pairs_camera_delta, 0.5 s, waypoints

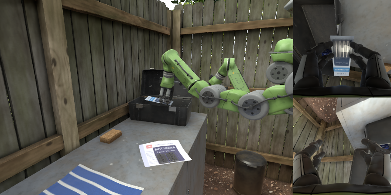R 424 -26 1229, -34 70 63, -74 21 -64, 99, tips 18 -58 147, 18 58 147, -18 58 147, -18 -58 146. L 117 15 1036, -4 90 44, -40 39 -83, 41, tips 18 27 146, 18 -31 147, -18 -31 147, -18 30 147. Camera 427, -3 -97 -23

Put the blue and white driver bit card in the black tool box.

R: position x=+0 y=+0 z=+0 grip=+1 thumb thumb_x=+0 thumb_y=+0 thumb_z=+0 index index_x=+0 index_y=+0 index_z=+0 middle middle_x=+0 middle_y=+0 middle_z=+0 ring ring_x=+0 ring_y=+0 ring_z=+0 | L: position x=+58 y=-21 z=+107 rotation rx=+2.1 ry=-18.2 rz=-13.7 grip=-15 thumb thumb_x=+0 thumb_y=-28 thumb_z=-12 index index_x=+0 index_y=+43 index_z=-20 middle middle_x=+0 middle_y=+43 middle_z=-20 ring ring_x=+0 ring_y=-43 ring_z=-20
